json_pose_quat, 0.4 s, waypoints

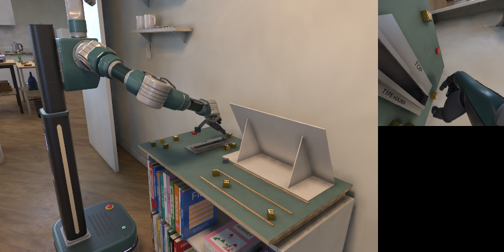R 589 -357 123, 69 -11 -71, 16 99 -1, 28, tips 15 17 124, 15 76 126, 6 44 74, -10 40 66, -21 39 60. Base. Camera -263 -1264 569, 55 77 -32, 81 -59 -1
{"arm": {"position": [0.589, -0.357, 0.123], "rotation": [0.377, 0.071, 0.923, -0.033], "gripper": 0.028, "thumb": [0.015, 0.017, 0.124], "index": [0.015, 0.076, 0.126], "middle": [0.006, 0.044, 0.074], "ring": [-0.010, 0.040, 0.066], "little": [-0.021, 0.039, 0.060]}, "base": [0.000, 0.000, 0.000]}

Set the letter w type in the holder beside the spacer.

{"arm": {"position": [0.549, -0.321, 0.134], "rotation": [0.258, 0.259, 0.928, -0.070], "index": [0.015, 0.077, 0.126]}}
